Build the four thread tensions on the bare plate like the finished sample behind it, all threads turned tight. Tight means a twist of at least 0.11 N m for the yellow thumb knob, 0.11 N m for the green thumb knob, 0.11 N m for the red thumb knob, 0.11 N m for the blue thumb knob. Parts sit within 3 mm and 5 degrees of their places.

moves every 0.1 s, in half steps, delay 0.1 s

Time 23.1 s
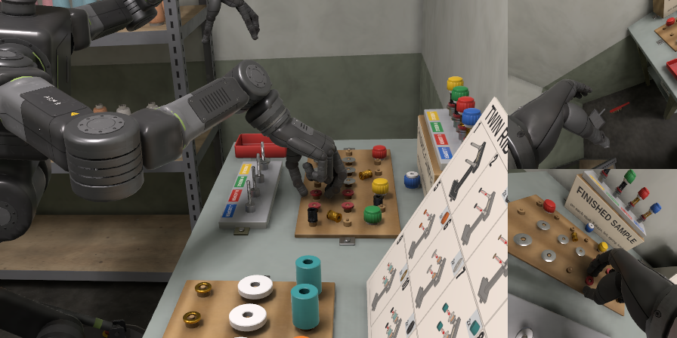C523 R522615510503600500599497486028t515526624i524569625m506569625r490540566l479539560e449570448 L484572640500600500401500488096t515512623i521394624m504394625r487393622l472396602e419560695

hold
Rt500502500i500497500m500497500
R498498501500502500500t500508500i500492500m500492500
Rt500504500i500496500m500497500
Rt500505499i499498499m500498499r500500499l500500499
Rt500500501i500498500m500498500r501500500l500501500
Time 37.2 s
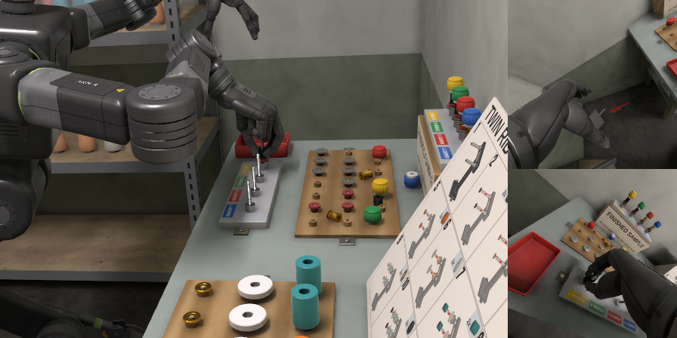C523 R499608543504600499599496486007t515537624i524558625m506560625r490542556l478542550e466566468 L484572640500600500401500488096t515512623i521394624m504394625r487393622l472396602e419559695

Rt500499500i500502500m500502500
Rt500498500i500503500m500502500
R498496501t500498500i500503500m500503500
R498486501t500490500i500509500m500508500r500500503l500498503
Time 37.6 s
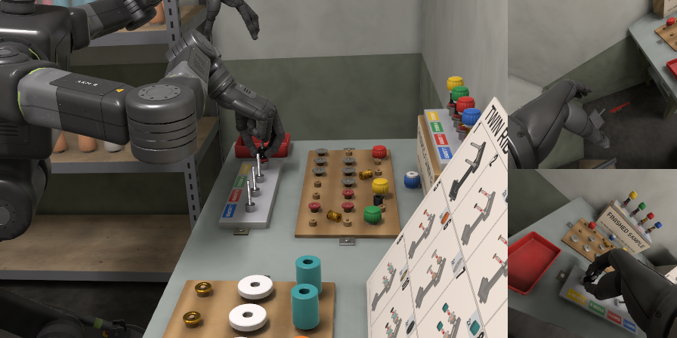C523 R499608543504600499599496487012t515535624i524561625m506562625r490542556l478542550e466566468 L484572640500600500401500488096t515512623i521394624m504394625r487393622l472396602e419559695

R501472498500502500500t500487500i500512500m500512500r500499504l500499503
R511454488i500509500m500509500r500498508l501498506
R527448478i500505500l501499503
R554460457
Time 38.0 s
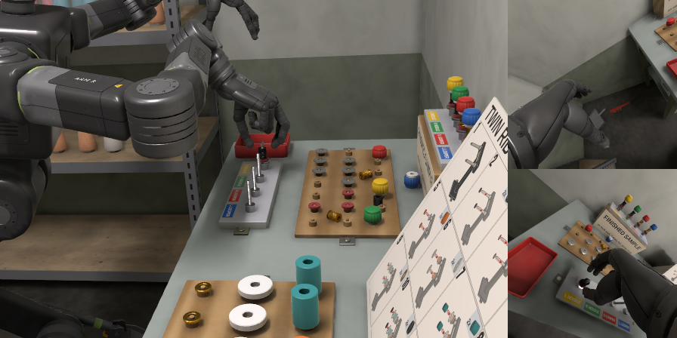C523 R501602542504600499599496486035t515523624i524572625m506573625r490540562l478540555e466564468 L484573640500600500401500488096t515512623i521394624m504394625r487393622l472396602e419559695

R576482440t500499500r500500502l500500502
R589502428r500500502
R591510426
R589514428l500500502
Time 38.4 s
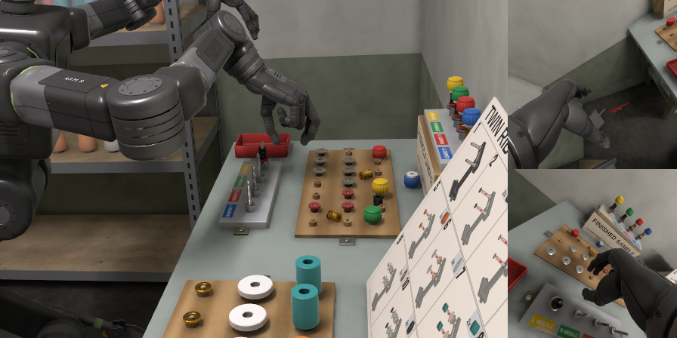C523 R515599531503600499599497486037t515521624i524573625m506573625r490540565l478540557e462562462 L484572640500600500401500488096t515512623i521394624m504394625r487393622l472396602e419559695

R589516428
R590516430
R590516430l501499501
R583514434
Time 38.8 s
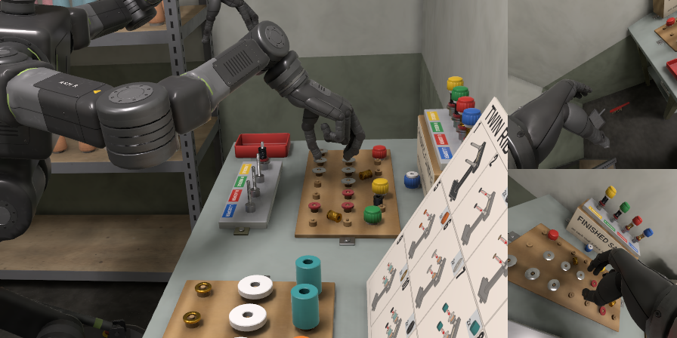C523 R533602518503600499599497486037t515521624i524573625m506573625r490540566l478540559e460563458 L484572640500600500401500488096t515512623i521394624m504394625r487393622l472396602e419559695

R573512443
R558510456
R540506467
R524504481
